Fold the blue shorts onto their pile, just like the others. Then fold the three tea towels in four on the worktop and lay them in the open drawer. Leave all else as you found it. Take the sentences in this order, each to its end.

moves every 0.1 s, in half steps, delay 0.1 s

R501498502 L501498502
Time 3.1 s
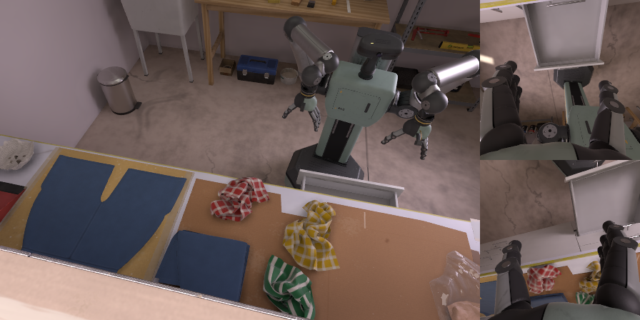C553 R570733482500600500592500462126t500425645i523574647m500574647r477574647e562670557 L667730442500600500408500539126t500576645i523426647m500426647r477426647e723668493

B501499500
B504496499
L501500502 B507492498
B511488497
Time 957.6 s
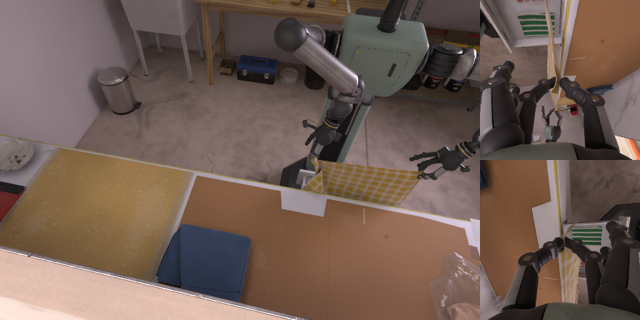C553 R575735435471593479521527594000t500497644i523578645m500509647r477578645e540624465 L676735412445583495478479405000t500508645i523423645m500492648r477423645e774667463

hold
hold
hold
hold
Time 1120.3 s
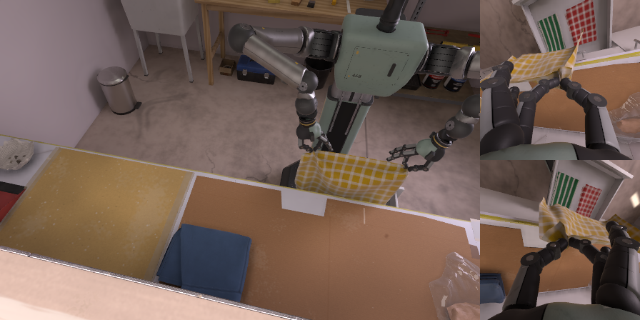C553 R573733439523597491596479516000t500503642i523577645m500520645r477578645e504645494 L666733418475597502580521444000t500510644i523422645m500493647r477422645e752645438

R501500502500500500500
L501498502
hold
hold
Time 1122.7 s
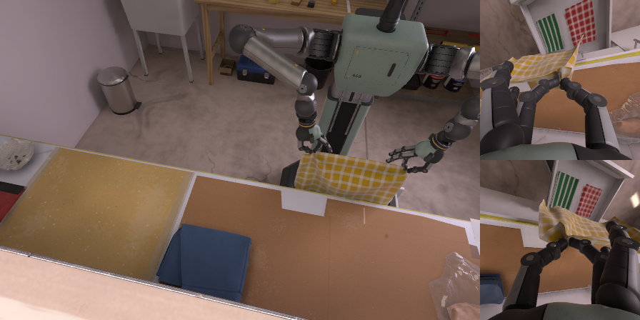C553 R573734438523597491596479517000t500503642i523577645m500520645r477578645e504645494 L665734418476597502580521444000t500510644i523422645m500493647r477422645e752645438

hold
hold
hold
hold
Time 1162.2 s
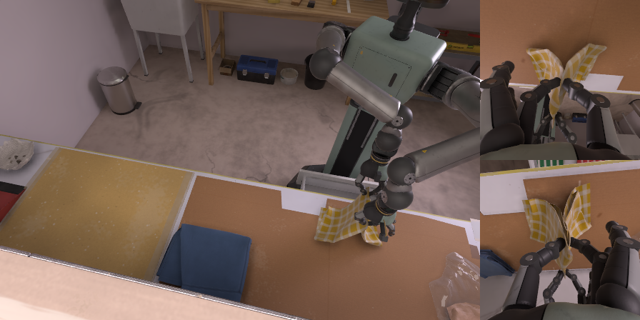C553 R617733391495597476598500479001t500501643i523577645m500519645r477585643e572645460 L611733361503599513402500521000t500512643i523423645m500495647r477414642e674640382

R501458502e507466510 L501458504e491474513
R501456504e505474509 L501456502e490468515
R499458504e502480508 L499458504e490472515
R499464504e504482507 L499462504
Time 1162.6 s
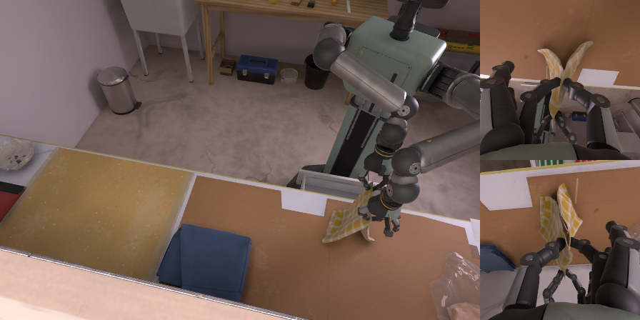C553 R617724391495597476598500479001t500501643i523577645m500519645r477585643e573637462 L611724361503599513402500521000t500512643i523423645m500495647r477414642e674634384

R501468504e506482507 L499468502
R501472502e508482506 L501472502
R501480502e509480508 L501480502
R501486504e506482507 L501486502e490490509
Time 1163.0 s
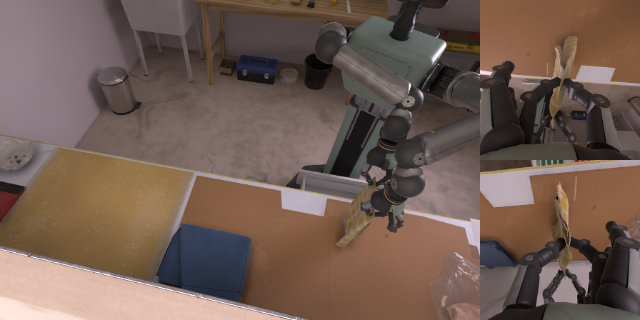C553 R617717391495597476598500479001t500501643i523577645m500519645r477585643e574632464 L611717361503599513402500521000t500512643i523423645m500495647r477414642e674630386

R499490504e503492503 L501492504
hold
hold
L499498502
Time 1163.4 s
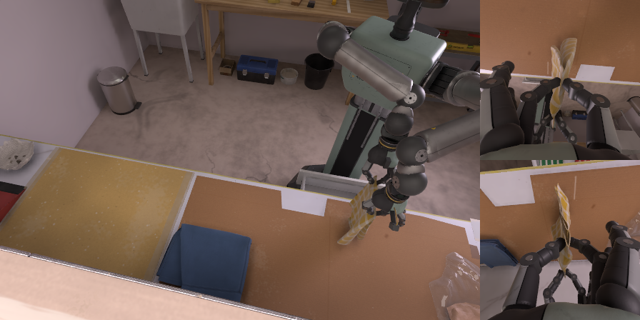C553 R617715391495597476598500479001t500501643i523577645m500519645r477585643e575630465 L611715361503599513402500521000t500512643i523423645m500495647r477414642e673628387

hold
hold
hold
hold
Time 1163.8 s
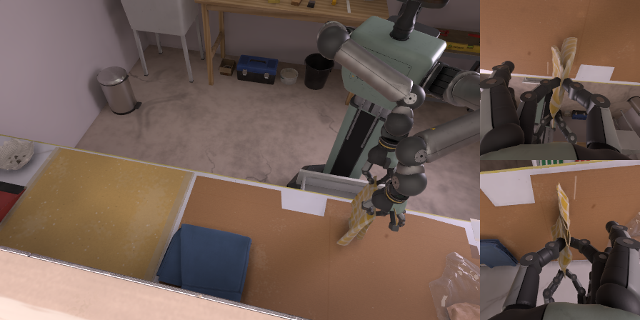C553 R617715391494597477598501479001t500501643i523577645m500519645r477585643e575630465 L611715361503599513402500521000t500512643i523423645m500495647r477414642e673628387

hold
hold
hold
hold
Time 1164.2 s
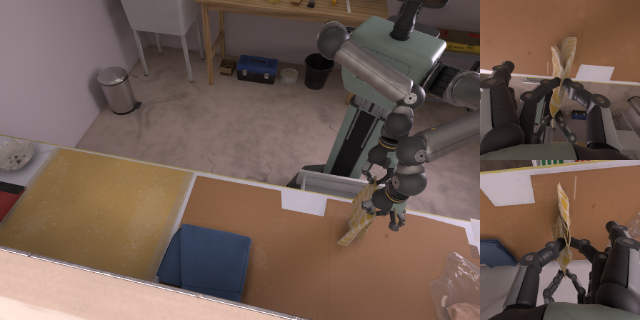C553 R617715391494597477598501479001t500501643i523577645m500519645r477585643e575630465 L611715361503599513402500521000t500512643i523423645m500495647r477414642e673628387

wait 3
R498498507499496498500 L502498506500498500500
R496498509499494498500 L504498507500494500500
R493498512500490500500 L505498509500490500500
R492500515500486500500 L507498510500486500500
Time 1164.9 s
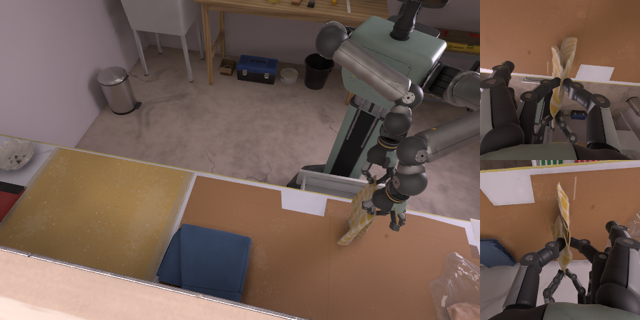C553 R617715392496597476598500481001t500501643i523577645m500519645r477585643e574630465 L611715361503599514402500519000t500512643i523423645m500495647r477414642e674628387

R490498515500482500500 L510498512500482500500
R489498518500480500500 L510496514502480499500
R487498519500478500500 L511498518502478501500
R487498519500476500500 L511498518501476502500e524500497
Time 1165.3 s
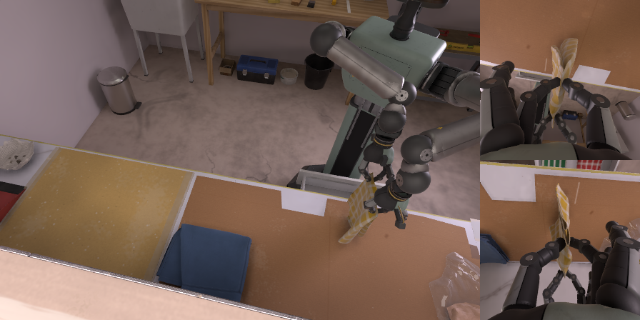C553 R615715394499597476600500494001t500501643i523577645m500519645r477585643e569629468 L613715363501599515400501506000t500512643i523423645m500495647r477414642e678629386

R487498519500476500500 L514498519500476500500e521492502
R487498519500476500500 L514496519500476500500e521496500
R485498519500476500500 L513498521500476500500
R486498517500476500500 L513498521500476500500
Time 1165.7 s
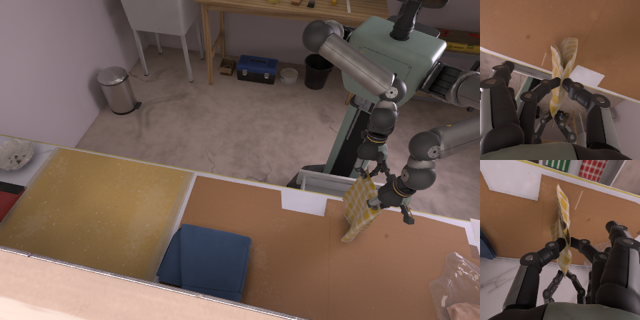C553 R612715397503597476599500512000t500501643i523577645m500519646r477585643e563628471 L616715366498599515401500488000t500512643i523423645m500495647r477414642e685628386

R486498515500476500500 L512498519502476499500
R486498515500476500500e482494516 L512498519502476499500
R486498515500474500500e484494515 L513498521500476500500
R486498515500474500500e483498513 L513498523500476500500
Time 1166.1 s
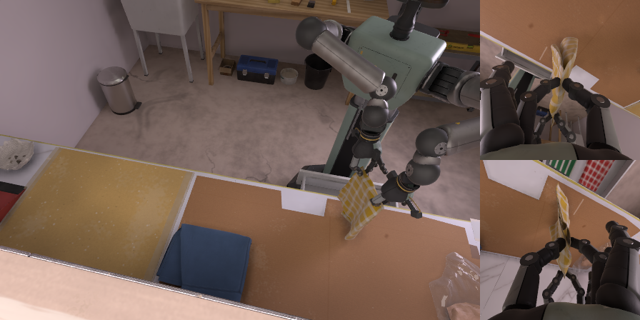C553 R609715400507597477595500530000t500501643i523577645m500519646r477585643e559627474 L618715370495599515405500470000t500512643i523423645m500495647r477414642e691630385

R488498516500476500500e482500511 L512496526500474500500
R487498514500476500500e484500511 L511498524500474500500
R487498512500476500500e486500510 L511498524501476502500
R486500510502476499500e488500510 L511498524502476501500
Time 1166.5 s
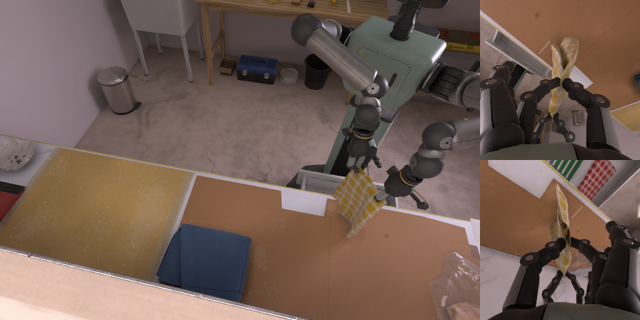C553 R606715402512597479587500550000t500501643i523577645m500519646r477585643e554626478 L621715376492599514413500450000t500512643i523423645m500495647r477414642e700632384

R489498512502476499500 L512498526502476499500
R489498512500476500500 L512498526500476500500
R488498510500476500500 L509498524500478500500
R488498510499478498500 L509498524500478500500
